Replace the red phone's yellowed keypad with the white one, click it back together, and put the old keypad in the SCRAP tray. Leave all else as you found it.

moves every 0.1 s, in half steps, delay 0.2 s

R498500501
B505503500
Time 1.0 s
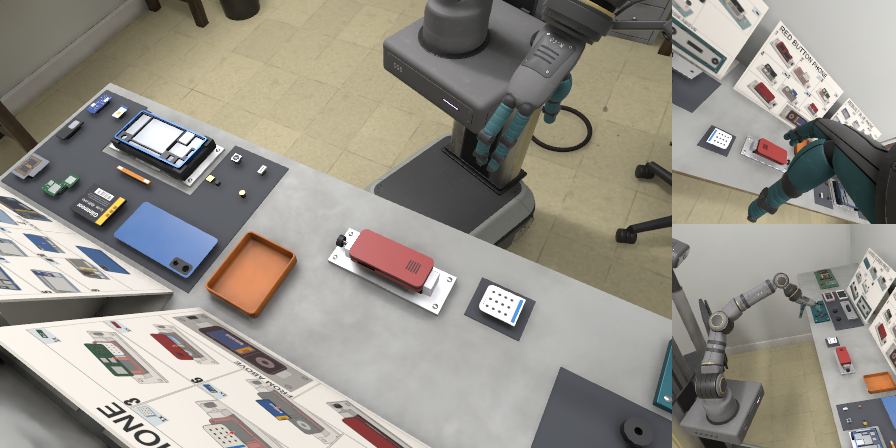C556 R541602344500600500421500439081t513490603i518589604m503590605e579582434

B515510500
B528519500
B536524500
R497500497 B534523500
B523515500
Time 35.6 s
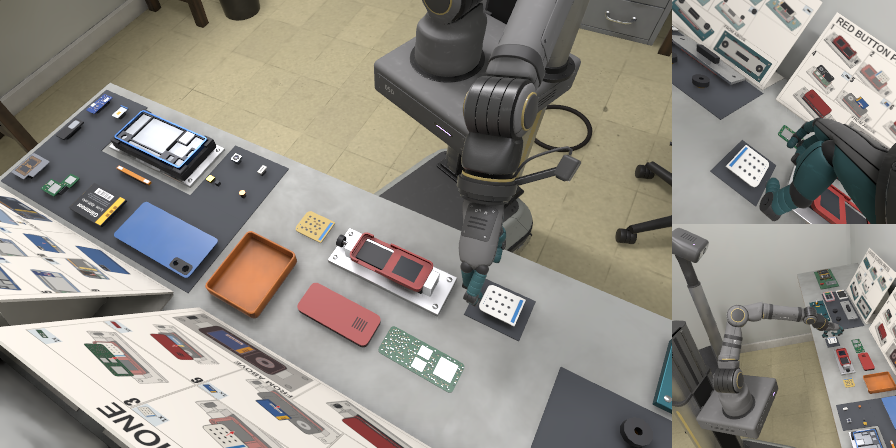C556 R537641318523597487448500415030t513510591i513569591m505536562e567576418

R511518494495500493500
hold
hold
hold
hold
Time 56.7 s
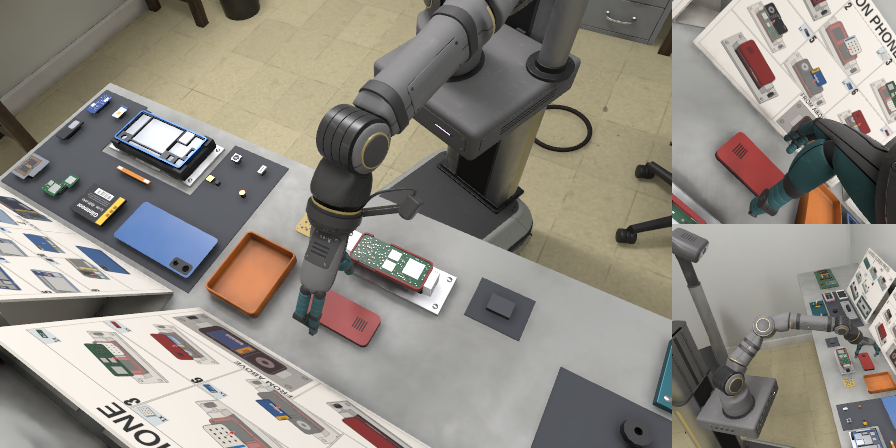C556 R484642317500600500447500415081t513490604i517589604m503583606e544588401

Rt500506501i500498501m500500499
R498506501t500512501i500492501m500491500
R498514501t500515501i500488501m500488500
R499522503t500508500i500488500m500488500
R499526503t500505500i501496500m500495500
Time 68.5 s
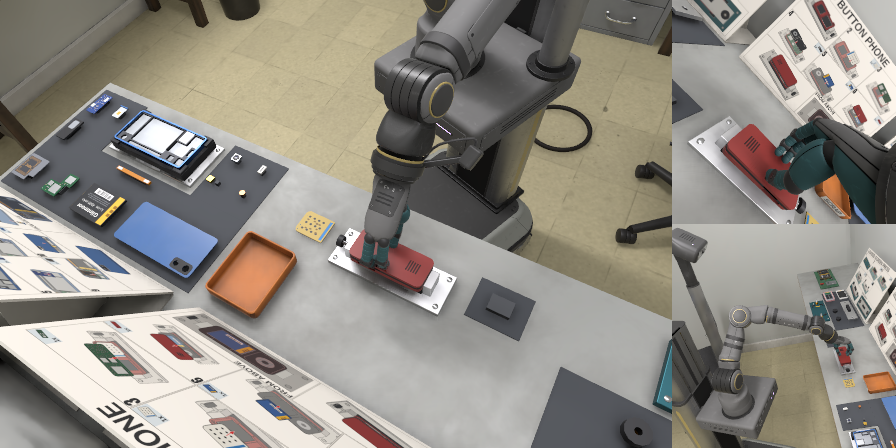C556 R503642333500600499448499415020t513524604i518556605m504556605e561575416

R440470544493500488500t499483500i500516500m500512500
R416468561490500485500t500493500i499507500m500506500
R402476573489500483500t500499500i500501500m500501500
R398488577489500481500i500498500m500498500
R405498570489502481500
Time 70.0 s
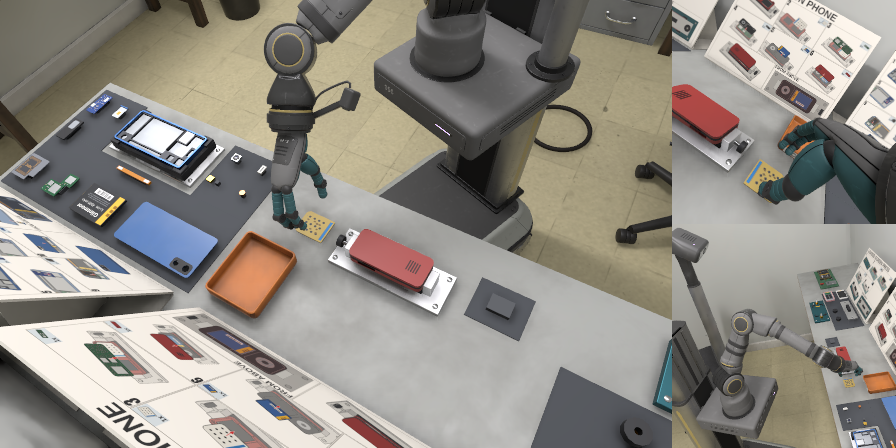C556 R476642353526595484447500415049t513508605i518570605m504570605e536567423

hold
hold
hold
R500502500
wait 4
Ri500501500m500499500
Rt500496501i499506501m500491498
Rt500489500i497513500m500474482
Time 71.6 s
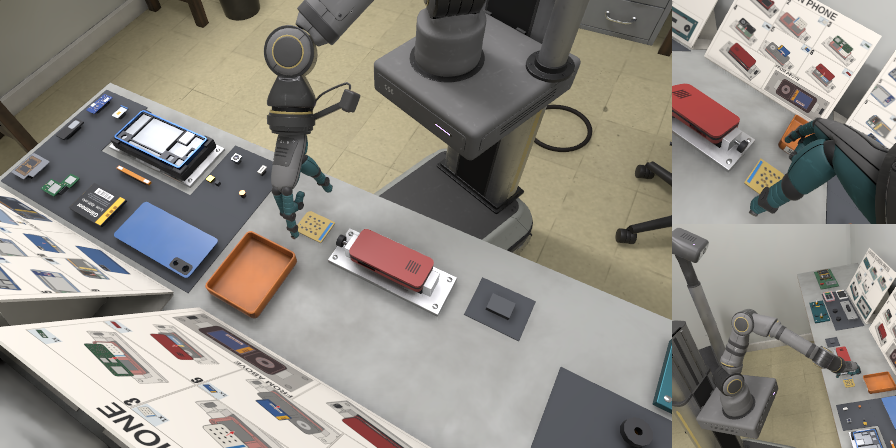C556 R477642353526595484447500415059t513491604i513588604m505537567e536567422

hold
R498502501t500508501i499493500
R498506501t500511498i499484492
R498514501t500513493i500483487
R498518501t500512487i501489488
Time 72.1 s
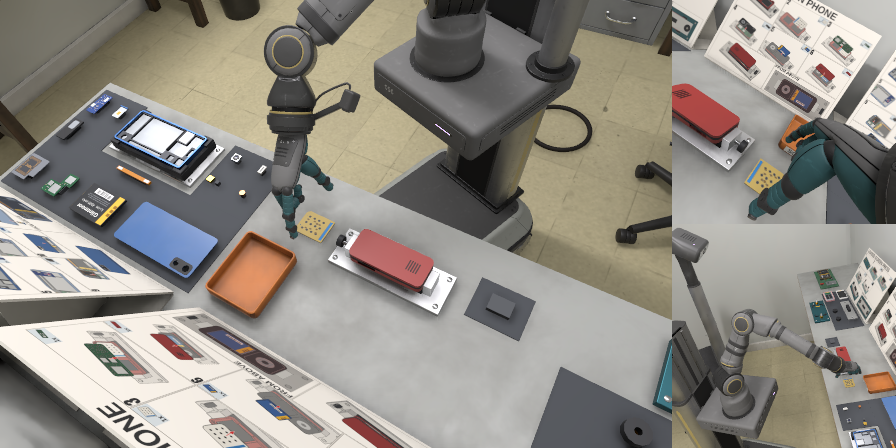C556 R477642353526595484447500415050t513496604i512580603m505537562e536567422

R499520503t500508490i500497494
R499520503i500499499e504510483
R501520502t500501500i500498500e506512483
R500520500t500503500i501495499m500500499
R500522500t500501498i500501500m501500500
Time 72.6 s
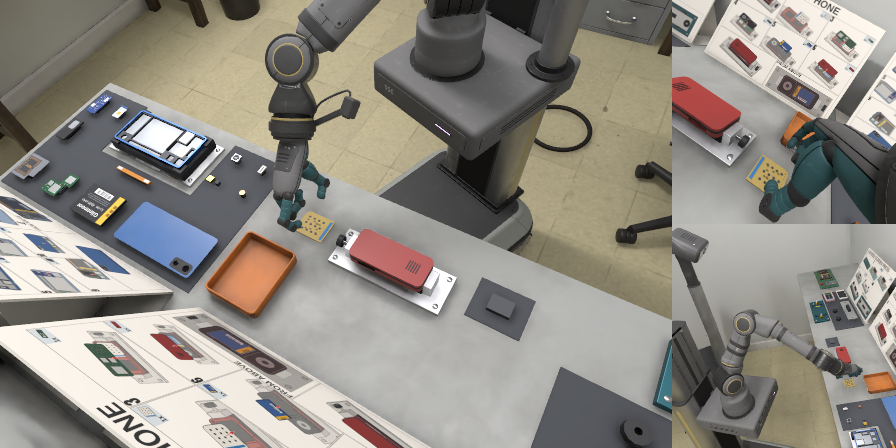C556 R477646353527595484447500415032t513508592i513569591m505537562e536568420

R498520501i500502500
R498522501m500500501
R498520501
R500522500
R499524503
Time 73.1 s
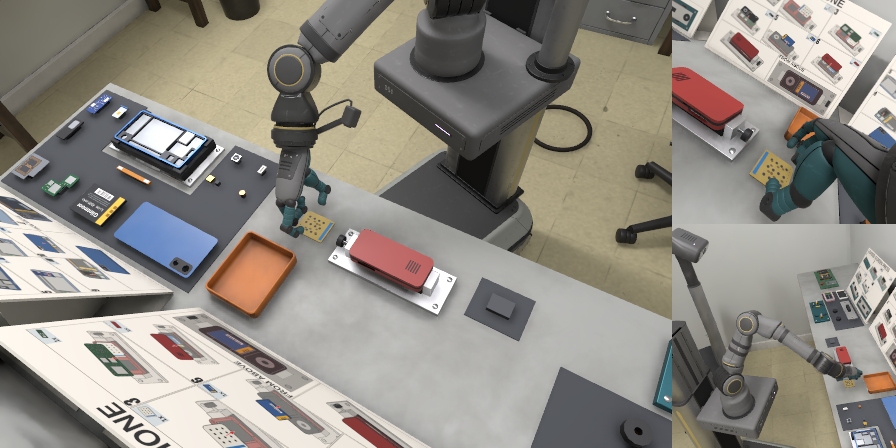C556 R477650353527595484447500415031t513510591i513569591m505537563e536570418

R499526503e502514482
R499526503e505516479
R500520500e507516480
hold
hold
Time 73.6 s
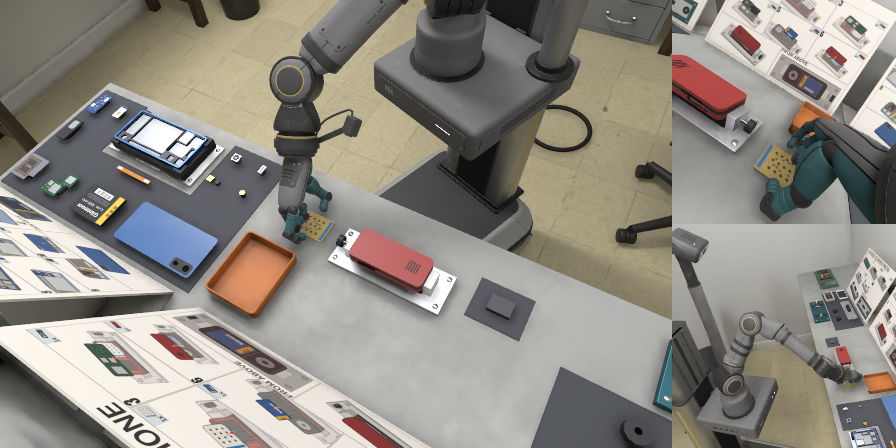C556 R477655353526595484447500415031t513510591i513569591m505537563e536572415

hold
Rt500504500i500496500
R498500501t500505500i500495500
hold
Rt501504500i501495500
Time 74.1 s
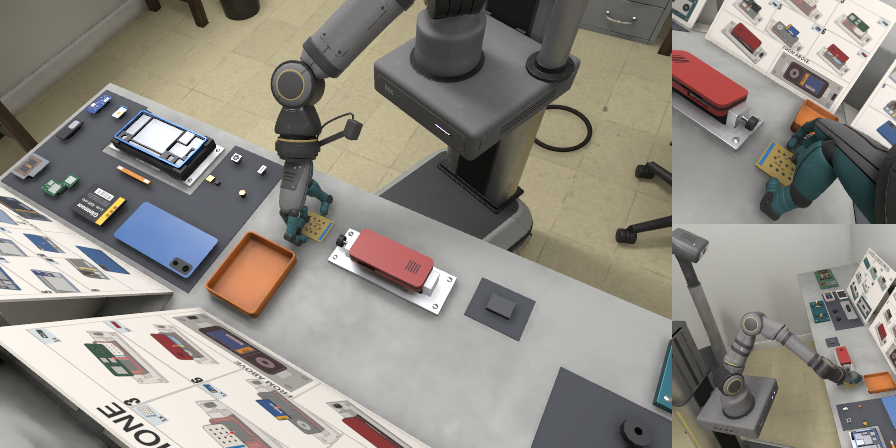C556 R477655353526595484447500415027t513512591i513566591m505537563e537573414

Rt501503500i501495500
Rt500499500i500499500
Rt499501499i500498499m500500499
Rt499503499i500497499m500500497
Rt500503499
R499496503t501505499i501495499m500500497
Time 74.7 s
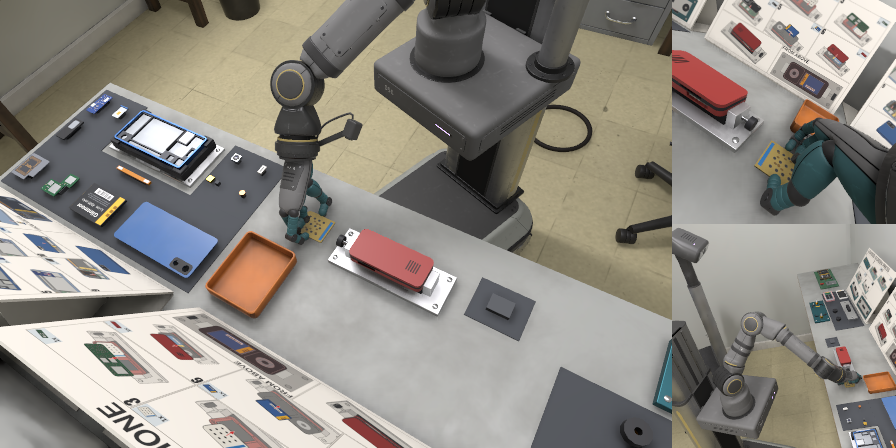C556 R477655353526595484447500415024t513514591i514563591m505537562e537573414

R498494501m500500497
R498490501t500503499i500496499
R498486501i500496499m500500497
R498480501
R499476503m500500498
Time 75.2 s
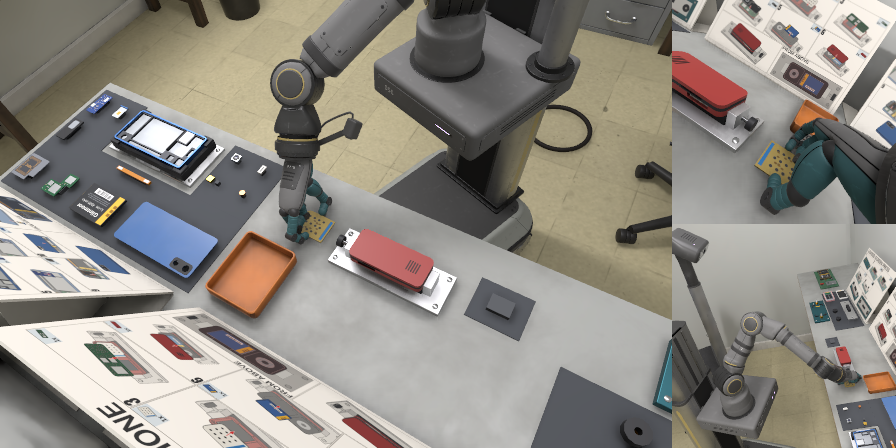C556 R477655353526595484447500415023t514514591i513563591m505537558e537573415

R499474503
R498476501
R500482500
hold
hold
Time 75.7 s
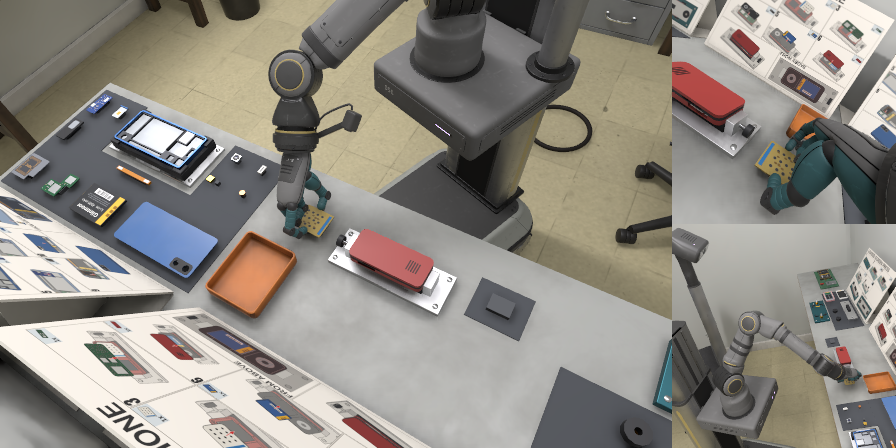C556 R477650353526595484447500415023t514514591i513563591m505537555e538571416

R498496501
hold
hold
hold
R496488500500510500500
R490476495500520500500
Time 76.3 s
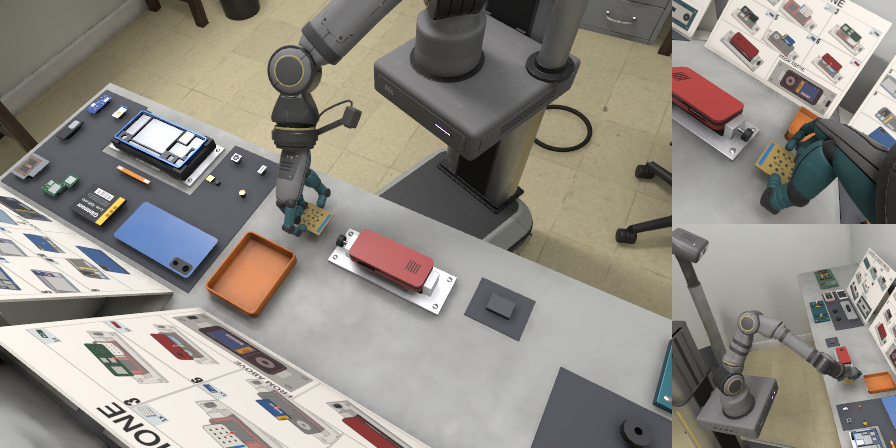C556 R477649353526595484447500415023t514514591i513563591m505537555e538571416

R470464477500530500500
R450458457500538500500
R428466439500544500500
R416478429500548500500
R415490427500550500500t499504499i501495498m500501499
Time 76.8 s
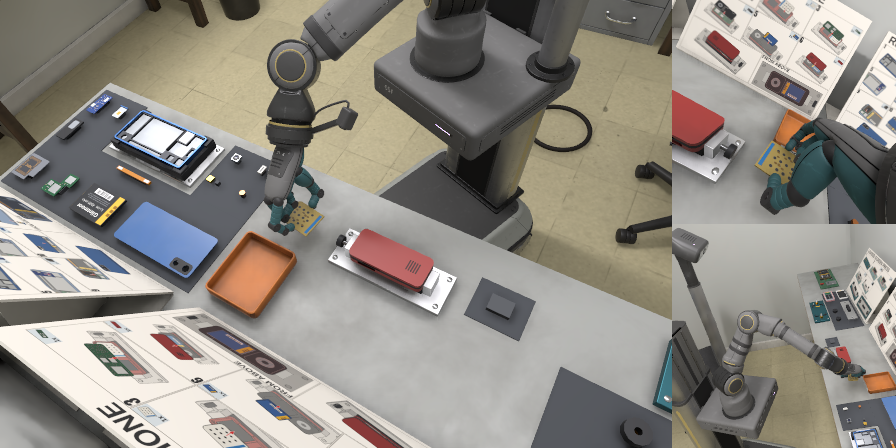C556 R469643346523595479431501428023t514514591i513563591m505537555e540573414

R420498434498550501500t499505499i501494498
R434502444498550501500t499506499i501493498m500501498
R447506456498546501500i501492498
R463510469498542501500t500507498
R476512481499538503500t500508498i501491497
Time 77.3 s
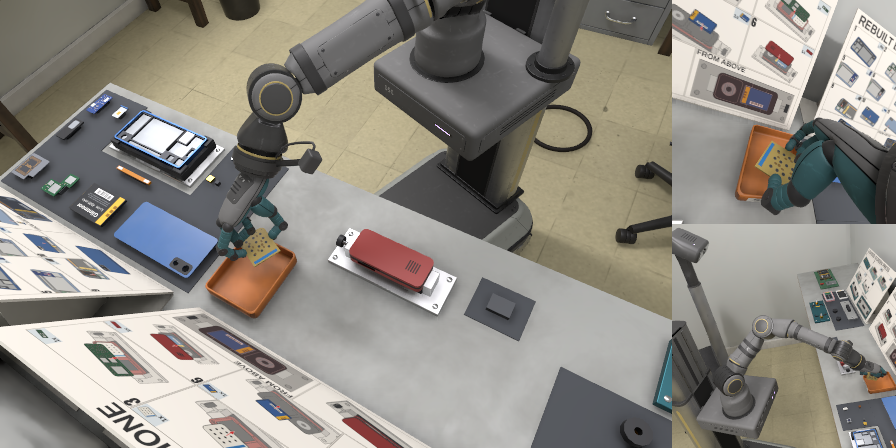C556 R457643335516595474413501450024t513514591i514563591m505538553e537586402

R488510490t500505498i501494498
R494506496501516502500t500503499i501496499
hold
R498500501500502500500m500499501
hold
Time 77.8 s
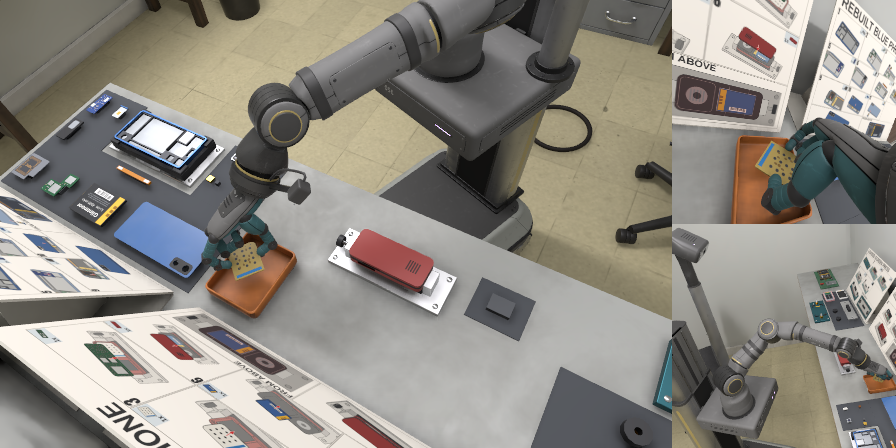C556 R454645333511595471406500465024t513514591i514563592m505538553e539592399

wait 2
R499514503
R498530505
R498546505
R499552503
R499544503
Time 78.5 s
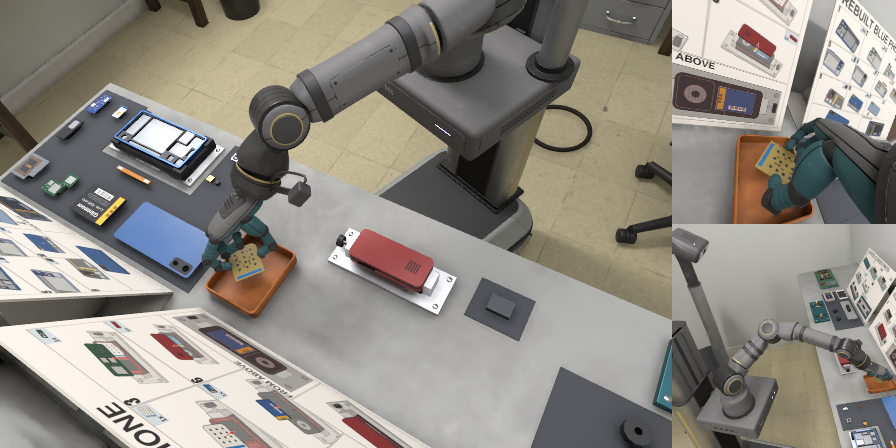C556 R454647333511595471406500465024t513514591i514563592m505537554e538593399

R499534503t500502499i500497499
R499520503t500501500i500499500
Rt500499500i500501500
Rt499498500
Rt499497500i500503500
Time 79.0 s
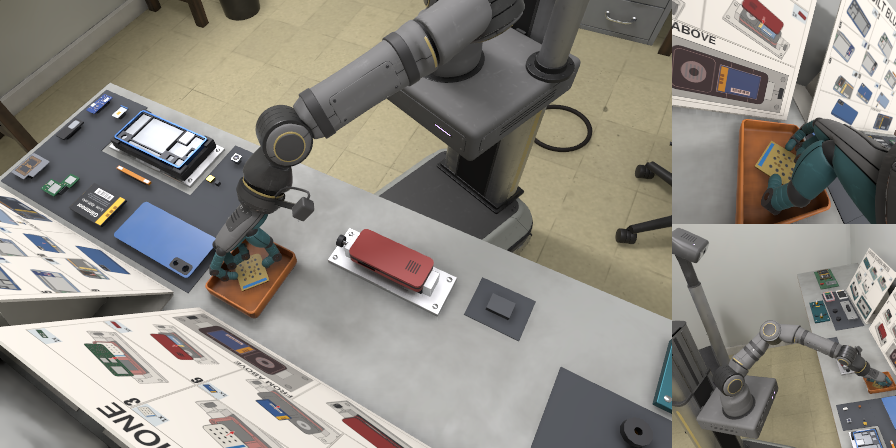C556 R454654333511595471406500465024t513514591i514563592m505537554e538594398

Rt498497500
Rt499499500i499503500m500500501
Rm500500502
hold
Ri500501500
Rt500499500
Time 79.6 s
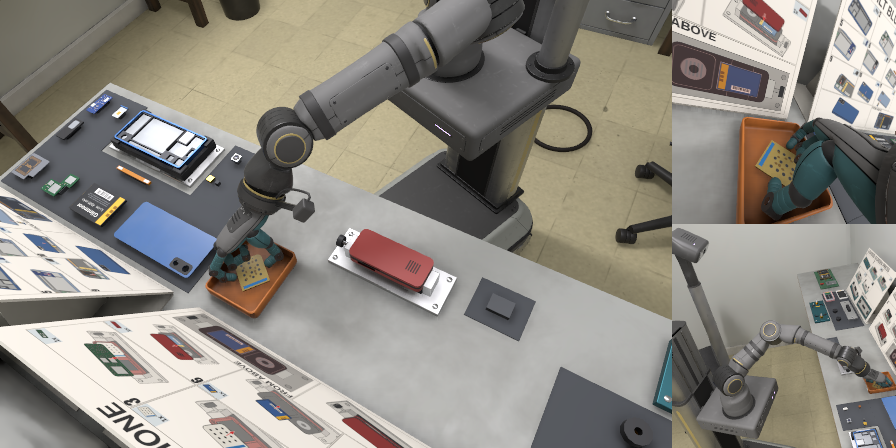C556 R454654333511595471406500465029t511511591i513568592m505537556e538594398

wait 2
R498488501t501500500
R498476501t501497501i500502501
R498460501t502491506i500508507m500499503
R501446502t501489511i500513513m500500504
R508426504t500486512i500513512m500500505
R515408507t501487507i500509505
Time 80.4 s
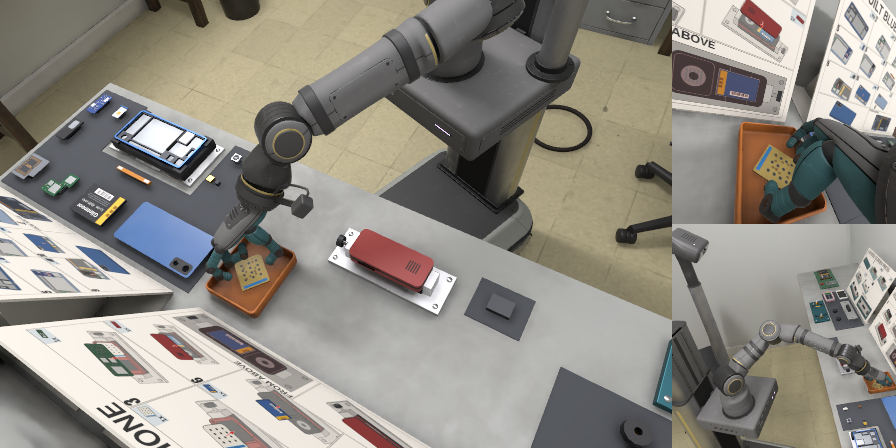C556 R454650333511595471406500465041t513503597i513577600m505536558e538593398

R530400512i500507500m500500502
R541400519t500495499m500500501
R551416521m500500501
R551434521
R541454519
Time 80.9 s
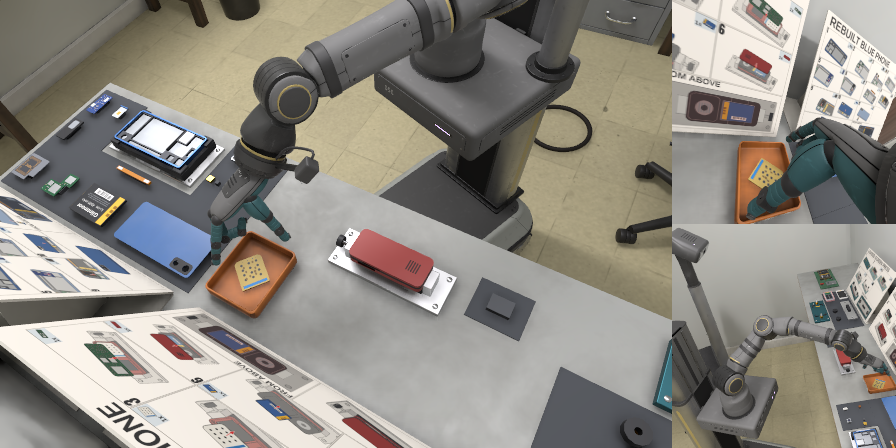C556 R459633335510595471406500465061t514490603i513589604m505537562e544586402

R530470512
R518484508
R508492505
hold
hold
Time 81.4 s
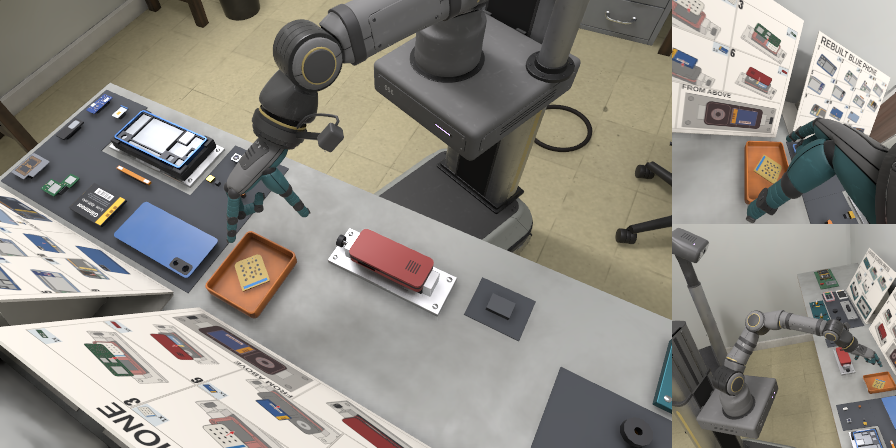C556 R465627337510595471406500465062t513489603i513589604m505537562e549583405

hold
hold
hold
hold
hold
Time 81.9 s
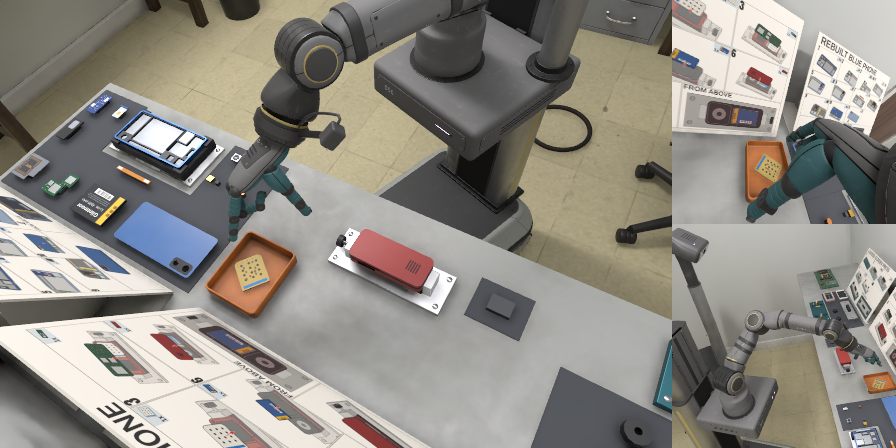C556 R465627337511595471406500465062t513489603i513589604m505537562e550583406

hold
hold
hold
hold
hold
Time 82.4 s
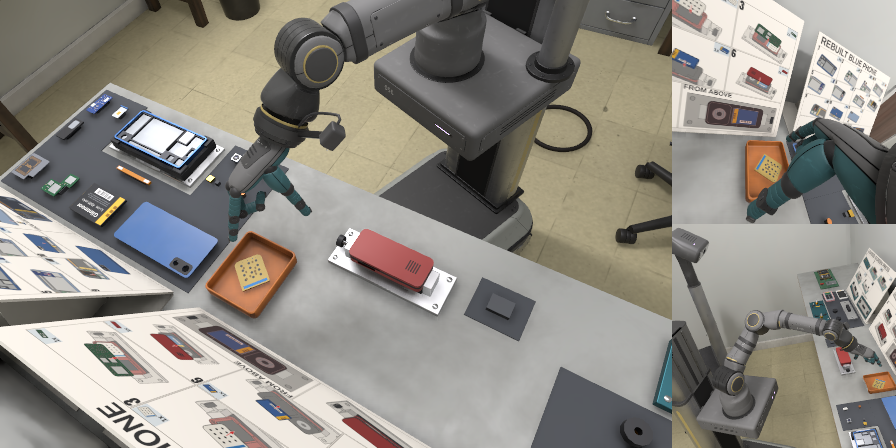C556 R465627337511595471406500465062t513489603i513589604m505537562e550583405

done
